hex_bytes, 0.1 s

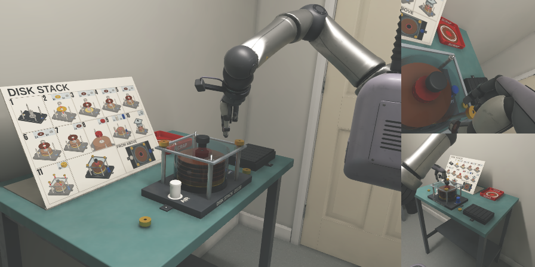R 73 213 797, -1 100 0, 1 0 100, 19, tips 12 17 104, 13 61 105, 6 37 62, -8 33 55. Base. Camera 388, 1 27 96, 100 -5 0

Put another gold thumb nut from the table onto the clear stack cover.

8F47708057FA805670C2D800800800800800800800800800800800800800800800
